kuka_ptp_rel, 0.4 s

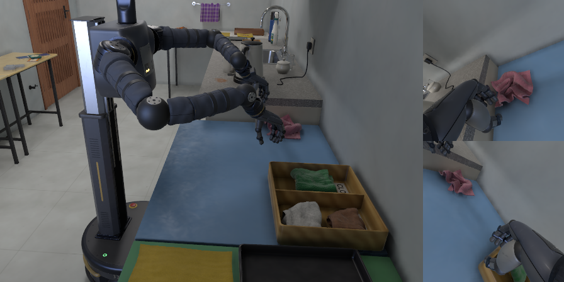R joints 65 49 -69 94 69 -52 7, 615 -195 141, 6 4 -100, 81 58 7, 32, tips 15 23 124, 21 70 126, 4 70 125, -12 71 122, -27 73 110. L joints 86 41 -96 106 45 -88 99, 582 198 155, 4 3 -100, -87 -50 -5, 27, tips 15 -26 124, 21 -68 126, 4 -68 125, -13 -69 121, -27 -71 110. Torso joints 689. Base. Camera 558 -1333 670, -11 89 -43, 99 14 2

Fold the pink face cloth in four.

R: PTP_REL {A1 -1.56, A2 0.95, A3 -0.44, A4 2.00, A5 3.19, A6 1.52, A7 -6.28}
R: GRIP(31.7)
L: PTP_REL {A1 -3.37, A2 -10.11, A3 -1.41, A4 -13.54, A5 -0.39, A6 -3.79, A7 10.34}
SET_torso({t1 -0.9})
